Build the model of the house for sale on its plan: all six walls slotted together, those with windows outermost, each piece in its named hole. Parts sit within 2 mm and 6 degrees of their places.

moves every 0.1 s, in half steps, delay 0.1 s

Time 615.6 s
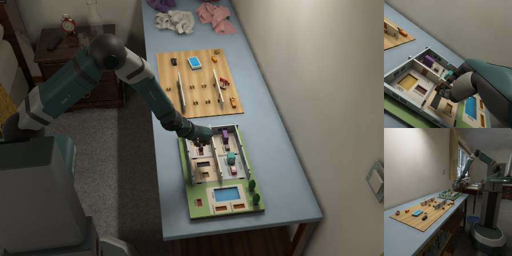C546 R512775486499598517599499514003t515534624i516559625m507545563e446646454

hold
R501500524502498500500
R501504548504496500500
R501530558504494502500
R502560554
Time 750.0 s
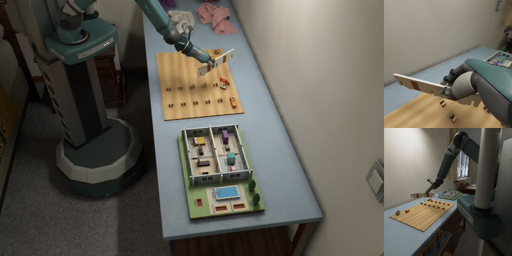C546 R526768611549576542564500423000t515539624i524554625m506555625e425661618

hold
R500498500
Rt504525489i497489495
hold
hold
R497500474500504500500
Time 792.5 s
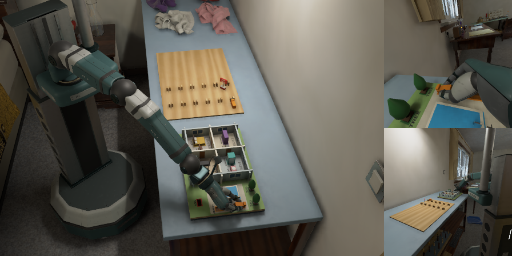C546 R547798432579561508509501400005t515533624i516560626m507545563e441724503

R500500500500500502500t501497500
R500500500
Rt500499500i500502500m500499503
Rm500498504
Rm499499508
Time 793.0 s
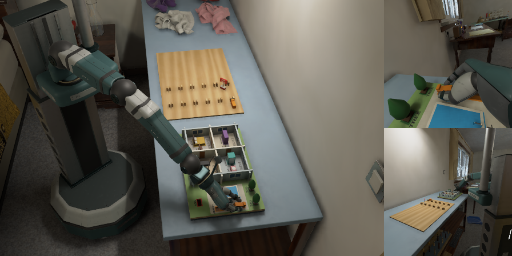C546 R547798432579561508509502400010t516529625i515563626m507545563e441724503

hold
hold
Rm500500503
R500496500m500500502
R500478500m500500502
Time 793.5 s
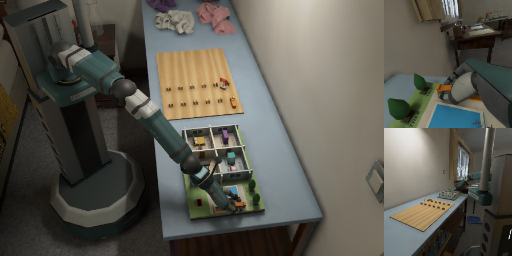C546 R547798432578561508509502400010t515529625i515564626m506543571e441724503

R500460500m500500502
R500466500
hold
hold
hold
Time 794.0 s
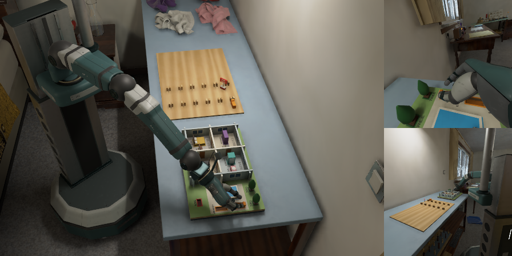C546 R547792432579561508509502400009t515529625i515564626m506543574e441718503

hold
hold
R493500491498502498500
R488500481498502496500
R485500477498504496500
R488500479
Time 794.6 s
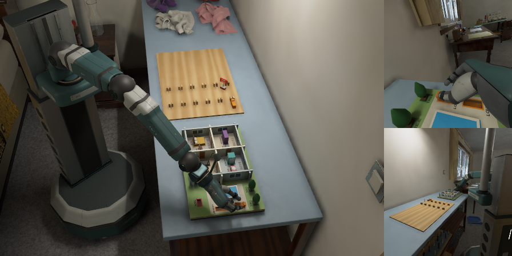C546 R545792430579560506508500400010t515529625i515564626m506543574e440718503

R492504487
R498508496
R500510500
R500510500
R498510500
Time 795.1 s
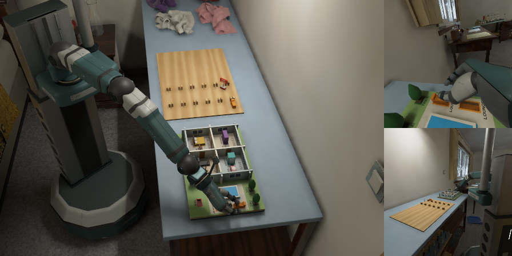C546 R544794428580560505507500400010t515529625i515564626m506543574e440720502

R498510500
R500512500
R500514500500500500500
R500512500t497500500
Rt495500500
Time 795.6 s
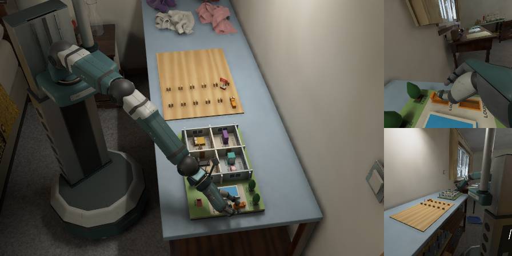C546 R544795428580560505507500400009t520530625i515564626m506543574e440722502

Rt493499500
Rt492499500
hold
R498506498t491499499
R498486498t490499499
R498462500
R498460500t492499500
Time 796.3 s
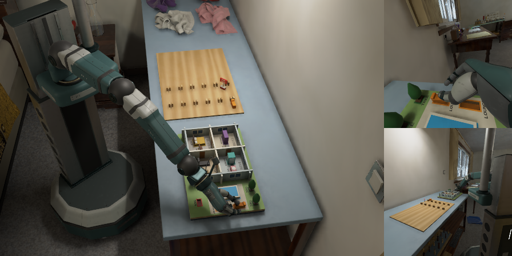C546 R544794427580560505507500400009t513530624i515564626m506543574e440721502

R498476500t502499501
Rt505500501
hold
Rt503501500
hold
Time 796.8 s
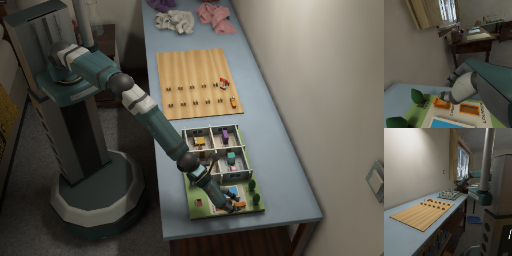C546 R544789427580560505507500400010t514529625i515564626m506543574e440716502

R502500500
hold
hold
R500500502
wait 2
R498510498
R498522498
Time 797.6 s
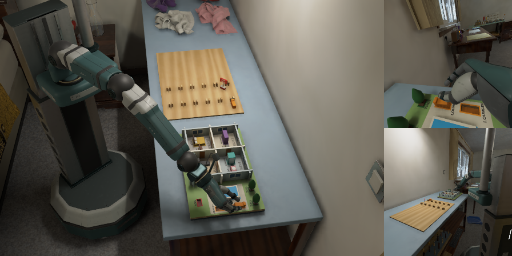C546 R544789428580560505507500400009t515529625i515564626m506543574e440716502

R498522500
R500514500
R500508500
R498510500
R498510500
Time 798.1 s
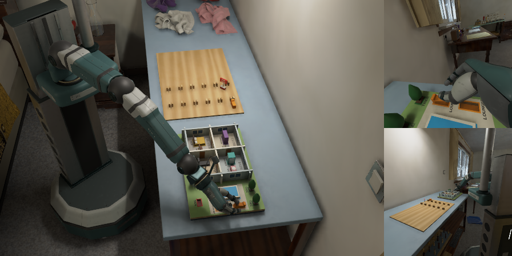C546 R544793428580560505507500400009t515529625i515564626m506543574e440720502

R500510500
R500510500
R500512500
Rt497499500
Rt496499500
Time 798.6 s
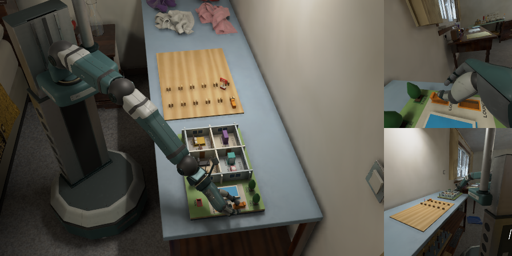C546 R544795428580560505507500400009t518530624i515564626m506543574e440722502

Rt495499500
Rt494498500
Rt493498500
R498504498t492498500
R498484498t492498500
R498462500t492498500
R498460500t494499500
Rt502500500
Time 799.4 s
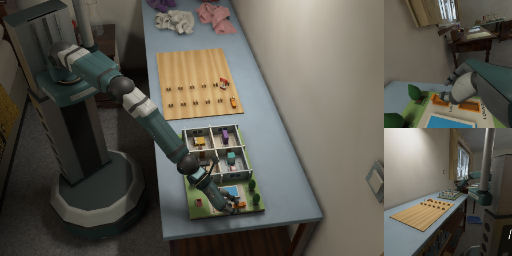C546 R544793428580560505507500400010t513529624i515564626m506543574e440718502

Rt504501500
hold
hold
R500506500
R500516498
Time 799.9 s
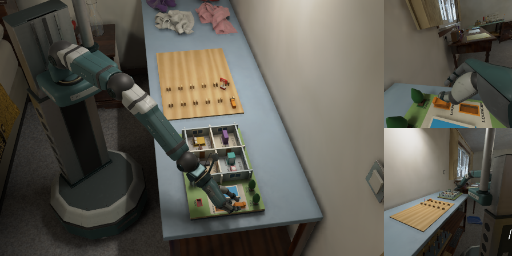C546 R544789428580560505507500400010t514529624i515564626m506543574e440715502

R500520498
R500516498
R500510500
R498510500
R496510498
